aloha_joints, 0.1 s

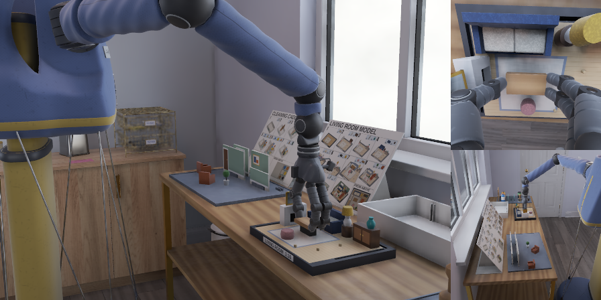R joints 100 64 -128 96 -60 1 -159, 685 -575 67, 1 1 -100, 18 -98 -1, 69, tips 0 -46 177, 15 45 178, -15 46 178. Torso joints 811. Base. Camera 196 -1858 508, 19 96 -18, 98 -20 -2
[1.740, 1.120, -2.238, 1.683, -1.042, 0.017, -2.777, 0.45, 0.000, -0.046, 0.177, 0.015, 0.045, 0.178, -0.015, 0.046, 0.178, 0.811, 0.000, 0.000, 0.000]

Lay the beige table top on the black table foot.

[1.735, 1.119, -2.239, 1.680, -1.037, 0.018, -2.779, 0.35, 0.000, -0.035, 0.175, 0.015, 0.037, 0.177, -0.015, 0.038, 0.177, 0.811, 0.000, 0.000, 0.000]
